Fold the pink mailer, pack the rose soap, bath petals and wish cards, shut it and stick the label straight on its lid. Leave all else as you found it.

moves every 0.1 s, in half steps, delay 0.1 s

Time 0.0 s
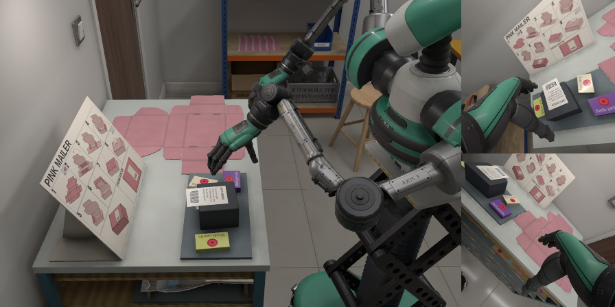C535 R535681572500600499403500475096t515488623i521606624m504606625r487607622l472604602e610568591 L504670481500600500597500524096t515512623i521394624m504394625r487393622l472396602e568648415

hold
B500499500
B499495498
B499489496
B498484495
B498479494
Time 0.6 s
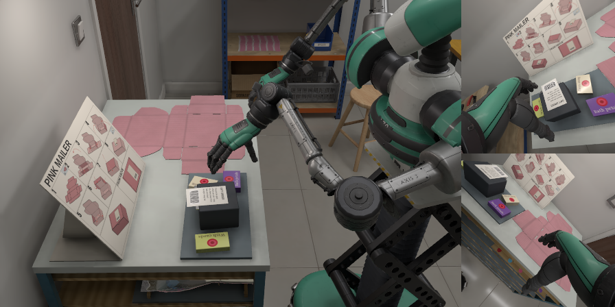C535 R535680574500600500403500476096t515488623i521606624m504606625r487607622l472604602e610568593 L503669483500600500597500524096t515512623i521394624m504394625r487393622l472396602e567648418

B497473492
B496468490
B495464488
B495461487
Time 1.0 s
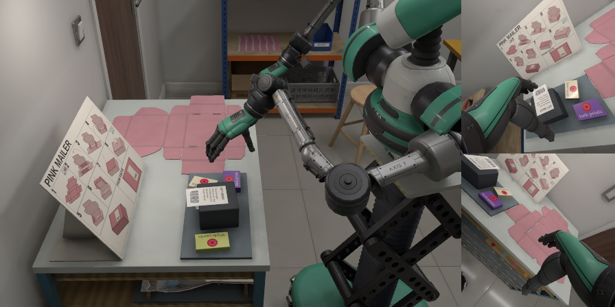C535 R535680587500600500402500478096t515488623i521606624m504606625r487607622l472604602e611568604 L502670496500600500598500522096t515512623i521394624m504394625r487393622l472396602e564648429

B494457486
B494454485
B494451484
B494449484
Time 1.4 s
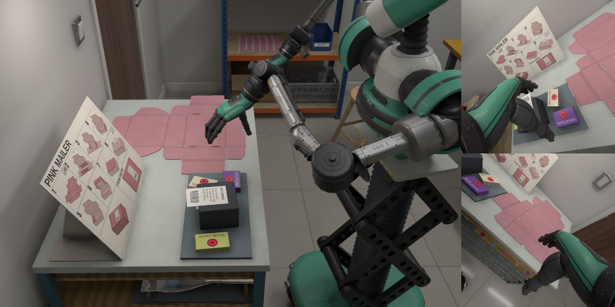C535 R537680608500600500402500482096t515488623i521606624m504606625r487607622l472604602e614568622 L500670519500600500598500518096t515512623i521394624m504394625r487393622l472396602e560648449

B493447484
B493446483
B492445482
B493446483
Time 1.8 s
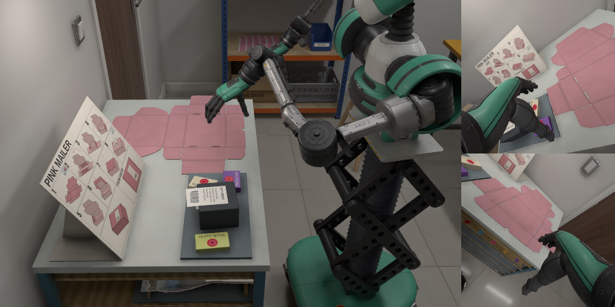C535 R541681637500600499401500487096t515488623i521606624m504606625r487607622l472604602e619568650 L499670550500600500599500512096t515512623i521394624m504394625r487393622l472396602e554648481

B493447483
B493448483
B493450484
B494453485
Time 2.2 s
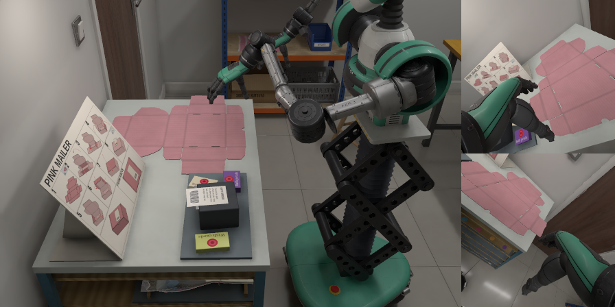C535 R545681660500600499400500492096t515488623i521606624m504606625r487607622l472604602e623568667 L499670575500600500600500508096t515512623i521394624m504394625r487393622l472396602e552648500

B495455486
B495458487
B495463488
B496467489
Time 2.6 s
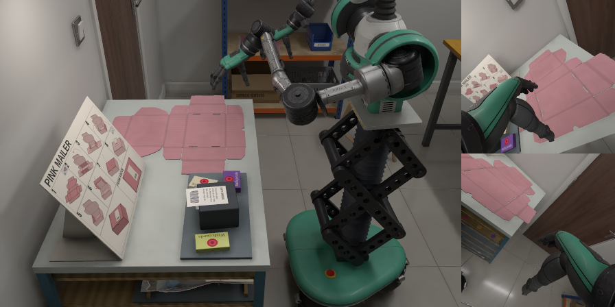C535 R550681682500600499400500496096t515488623i521606624m504606625r487607622l472604602e628568686 L501670600500600500600500504096t515512623i521394624m504394625r487393622l472396602e550648522

B497472491
B497477493
B497482494
B498487496
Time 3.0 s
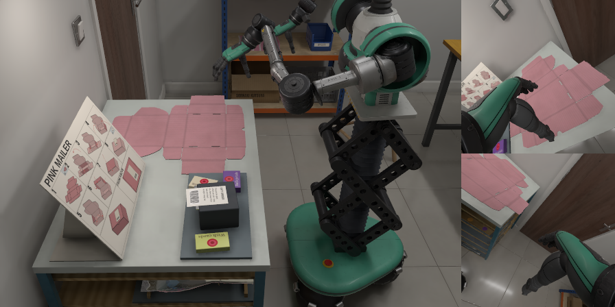C535 R554681697500600499400500498096t515488623i521606624m504606625r487607622l472604602e631568697 L502670615500600500600500501096t515512623i521394624m504394625r487393622l472396602e550648536

B499493498
hold
hold
hold
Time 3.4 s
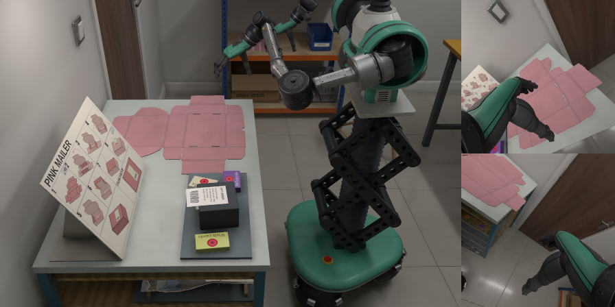C535 R555681701500600499400500499096t515488623i521606624m504606625r487607622l472604602e633568701 L503670619500600500600500501096t515512623i521394624m504394625r487393622l472396602e550648540

hold
hold
hold
Li499500500m500505500r500501500
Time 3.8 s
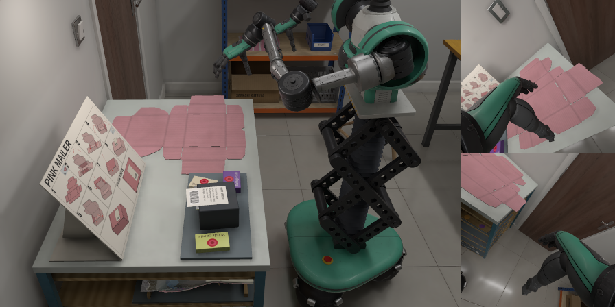C535 R555681700500600499400500499096t515488623i521606624m504606625r487607622l472604602e633568701 L503670619500600500600500501096t515512623i521394624m504394625r487393622l472396602e550648540

Li497500500m500529496r500518501l500505503
Li496500500m501553477r501547490l503533506
Li495500500m502551460r502562461l507560489
Lm502529456r502542450l507556460
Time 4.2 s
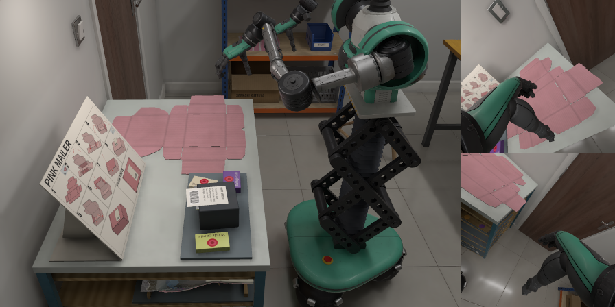C535 R555681700500600499400500499096t515488623i521606624m504606625r487607622l472604602e633568701 L503670619500600500600500501086t515512623i518395624m504427619r488417621l473407607e550648540

Lm501510473r501516459l502527455
hold
Lm500501497
Lr501500498l501500496
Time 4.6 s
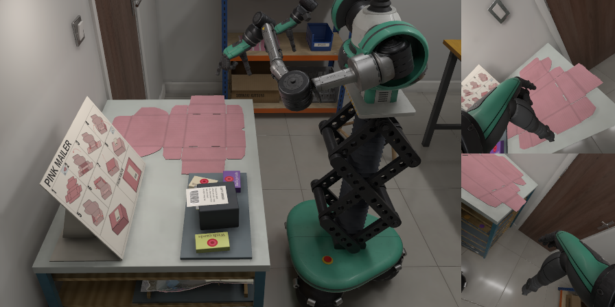C535 R555681700500600499400500499096t515488623i521606624m504606625r487607622l472604602e633568701 L503670619500600500600500501071t515512623i515395624m506456576r489460568l478461564e550648540

hold
hold
hold
hold
Rm500498500
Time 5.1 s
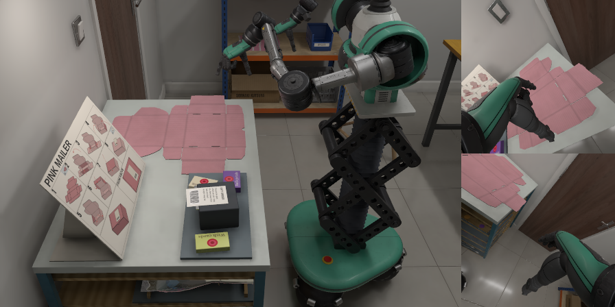C535 R555681700500600499400500499096t515488623i521606624m504606625r487607622l472604602e633568701 L503670619500600500600500501071t515512623i515395624m506457574r491460567l479461560e550648540

Ri498500500m500481499r500489501l500498501
Ri496500500m500456485r500458494l502476507
Ri495500500m502446462r502437467l506446496
Rm502460457r503451448l507440468
Ri498500500m502484470l505463455
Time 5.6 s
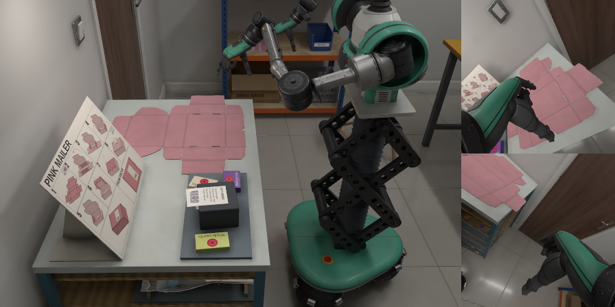C535 R555681700500600499400500499080t515488623i517606624m504560608r488561612l474575609e633568701 L503670619500600500600500501071t515512623i515395624m506457574r491460567l479461560e550648540

Rl501490466
Rm500499494l500500486
Rm500500496r500500495l500501494
Rm500500497
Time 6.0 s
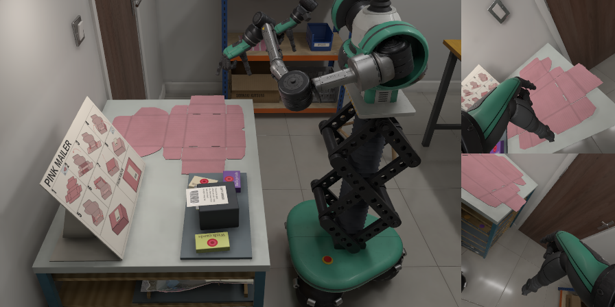C535 R555681700500600499400500499072t515488623i515605624m506544577r490540570l478538562e633568701 L503670619500600500600500501071t515512623i515395624m506457574r491460567l479461560e550648540

Rr500500498
Rr500500499
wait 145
L493500494
L470500479500500498500e504506493
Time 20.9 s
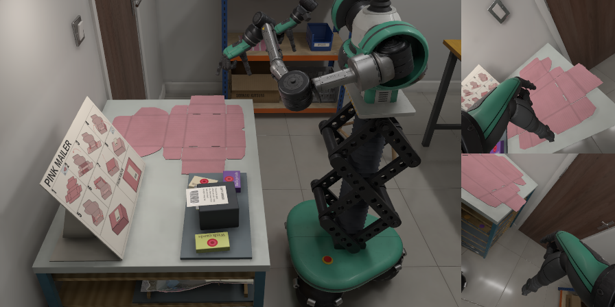C535 R555681700500600499400500499072t515488623i515606624m506544575r490540566l479539560e633568701 L503670619500600500600500501071t515512623i515395624m506457574r491460567l479461560e550648540

L436500449501500494500e505514485
L403508412502500490500e510522474
L381522373503500488500e516530467
L376538334503498488500e519532461
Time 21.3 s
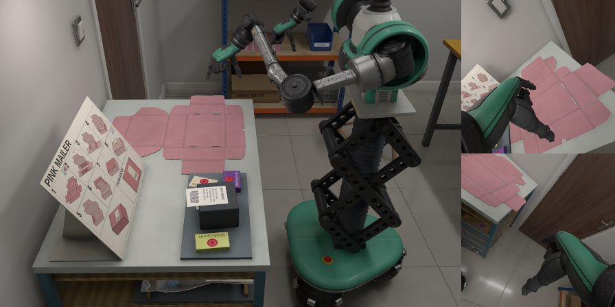C535 R555681700500600499400500499072t515488623i515606624m506544575r490540566l479539560e633569701 L491670610504600501600496501071t515512623i515395624m506457574r491460567l479461560e551650537

L386560306500498490500e524534456
L411576295498500489500e527534455
L440580304498500491500e526530459
L464574334497500493500e522524466
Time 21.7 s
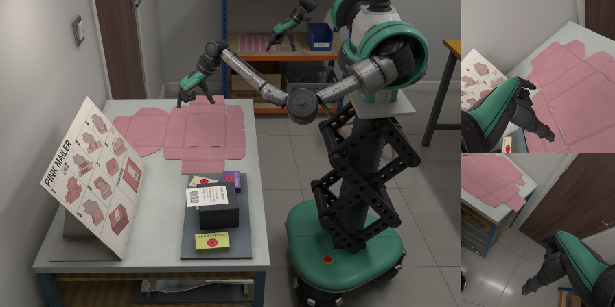C535 R555681700500600499400500499072t515488623i515606624m506544575r490540566l479539560e633568701 L468681573513599501599487501071t515512623i515395624m506457574r491460567l479461560e555656529

L484558380497500495500e518518475
L495534433e511510486
hold
L500500498
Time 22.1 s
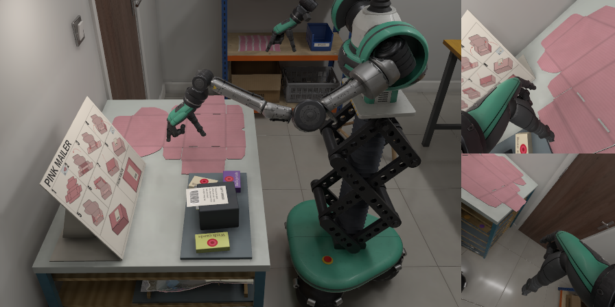C535 R555681700500600499400500499072t515488623i515606624m506544575r490540566l479539560e633568701 L463693547518598500598482501071t515512623i515395624m506457574r491460567l479461560e558660524

hold
hold
hold
hold
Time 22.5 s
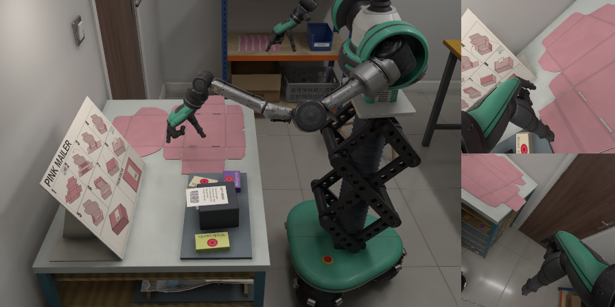C535 R555681700500600499400500499072t515488623i515606624m506544575r490540566l479539560e633569701 L463693546517598500598483501071t515512623i515395624m506457574r491460567l479461560e559660524

hold
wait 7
R498498502
R491500504502500502500
R482500506503498505500
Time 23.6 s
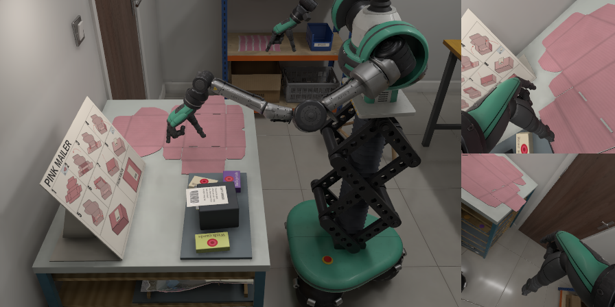C535 R554680701500600499400500499072t515488623i515606624m506544575r490540566l479539560e632568701 L463693546517599500598483501071t515512623i515395624m506457574r491460567l479461560e559660524

R473502510503498505500
R466500515505498507500
R457502517506498510500
R449500517506498512500
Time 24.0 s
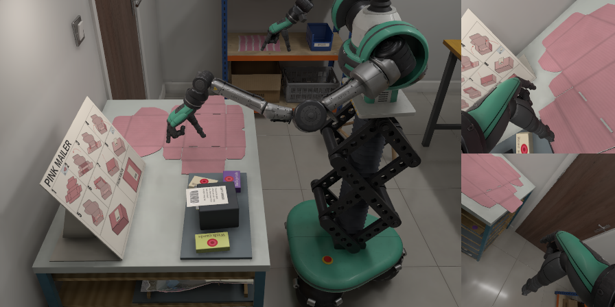C535 R548681703496600502400496498072t515488623i515606624m506544575r490540566l479539560e632572705 L463693546517598500598483501071t515512623i515395624m506457574r491460567l479461560e559660524

R440500521508500512500
R432500521508500512500e489558547
R423498522507500514500
R419498521509502516500
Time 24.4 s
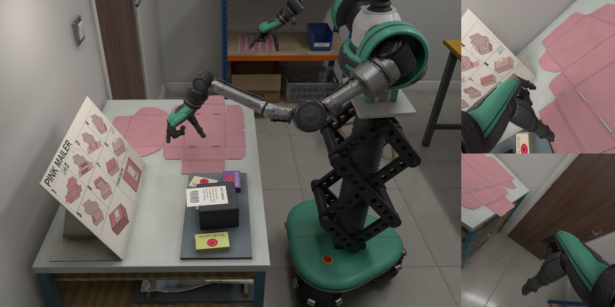C535 R533681708487599507401487496072t515488623i515606624m506544575r490540566l479539560e629585716 L463693546517599500598483501071t515512623i515395624m506457574r491460567l479461560e559660524

R414496519509504516500e479584547
R408494516507506516500e472592543
R405492513505508515500e463596537
R404494509505510515500e455596529
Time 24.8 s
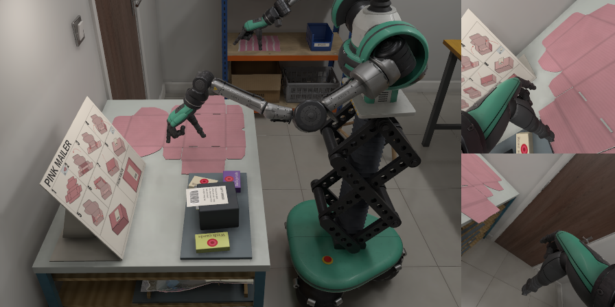C535 R516680712478597512402478498072t515488623i515606624m506544575r490540566l479539560e625598723 L463693546517599500599483501071t515512623i515395624m506457574r491460567l479461560e559660524

R403492503503510513500e446598521
R404494497502512511500
R404492490500512510500
R409498484499514506500
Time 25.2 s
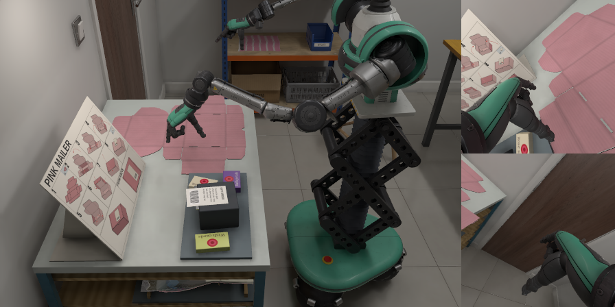C535 R496679712472595515405471505072t515488623i515606624m506544575r490540566l479539560e614618728 L463693546517599500599483501071t515512623i515395624m506457574r491460567l479461560e558660524

R414500474495514503500
R418502465494512499500
R424506454493510496500
R431508443491508494500
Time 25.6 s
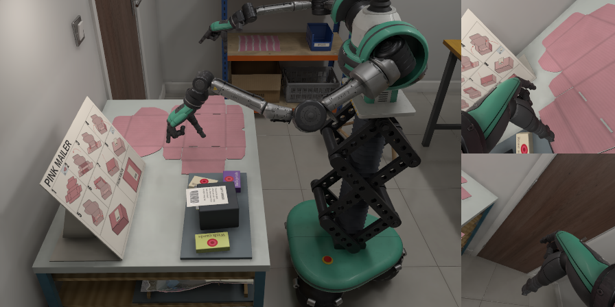C535 R478679706473595514405471514072t515488623i515606624m506544575r490540566l479539560e598638724 L463693547517599500599483501071t515512623i515395624m506457574r491460567l479461560e559660524

R437510434490506490500e419558443
R445512428491504488500e420554435
R454518424491502484500e426548430
R460524423494498482500e432540427
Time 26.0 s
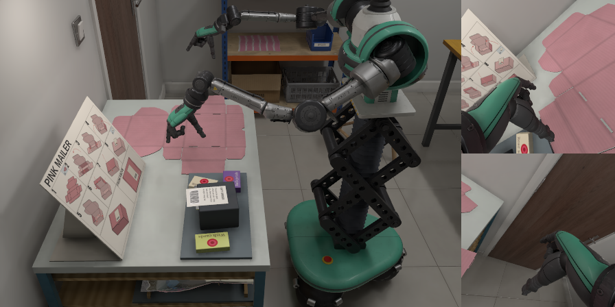C535 R466681693481598508404480520072t515488623i515606624m506544575r490540566l479539560e581650713 L463693546517599500599483501071t515512623i515395624m506457574r491460567l479461560e559660524

R469528421494494480500e439534425
R477530419496490481500e447526424
R486532417497488479500e455520428
R492528418496488481500e460516431
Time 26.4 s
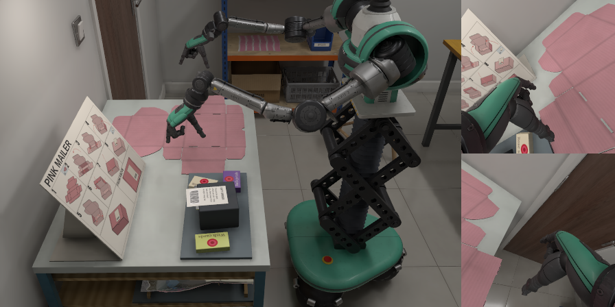C535 R460687676495600503401495515072t515488623i515606624m506544575r490540566l479539560e568657697 L463693546517599500598483501071t515512623i515395624m506457574r491460567l479461560e558660524

R495526421496488481500e466514435
R500522426496488483500e471508440
R503520433497488485500e477504448
R505516440497488487500e482502455
